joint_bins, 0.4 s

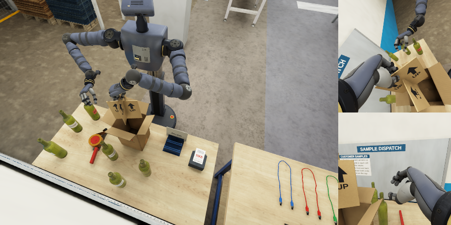R joints 62 82 -95 131 -43 -36 155, 499 -224 460, 55 61 -57, 81 -24 53, 27, tips 15 26 124, 23 67 125, 6 67 125, -10 40 66, -21 39 59. L joints 78 26 -53 99 90 -84 -10, 496 3 587, 1 -5 -100, -19 98 -5, 0, tips 16 -39 124, 25 -52 126, 7 -51 125, -10 -43 56, -22 -41 51. Torso joints 859. Base. Camera 984 422 1320, -53 -13 -84, -26 96 1

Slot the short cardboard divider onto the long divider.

128 129 128 127 126 129 130 70 128 128 128 128 128 128 128 128 128 128 128 128 128 128 128 123 128 125 130 123 132 128 0 128 128 128 128 128 128 128 128 128 128 128 128 128 128 128 128 128 128 128
